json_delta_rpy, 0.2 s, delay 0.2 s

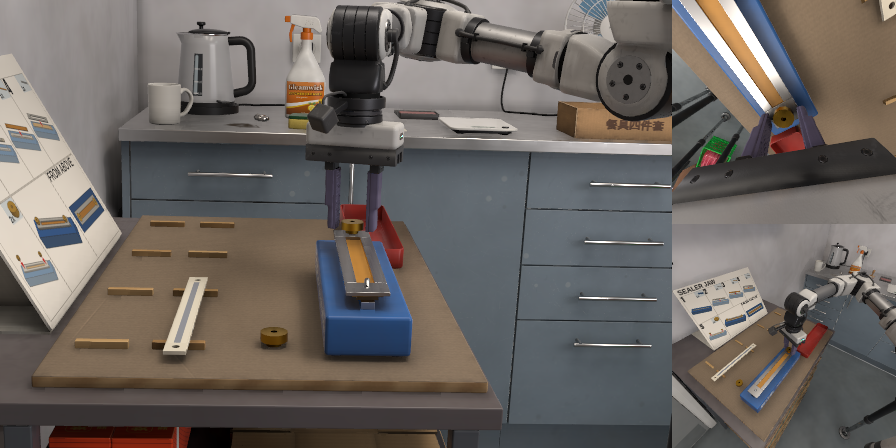R 579 219 93, -1 0 -100, 100 0 -1, 37. Base. Camera 316 1296 349, 25 -94 -23, -96 -26 4

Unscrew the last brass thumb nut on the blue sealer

{"arm": {"position": {"x": 0.2, "y": 0.4, "z": -0.5}, "rotation": {"roll": -0.1, "pitch": -0.1, "yaw": -24.0}}}
